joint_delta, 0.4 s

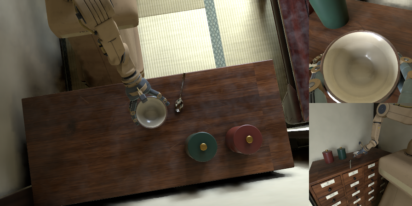R joints -22 56 114 13 -50 103, 478 171 57, 74 30 -61, 38 -93 1, 97, tips 0 -60 124, 10 54 123, -10 49 124. Torso joints 525. Camera 568 162 1118, -11 3 -99, 16 99 1

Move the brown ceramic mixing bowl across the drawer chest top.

R498546477505473510485t500511504i500489502m500491501
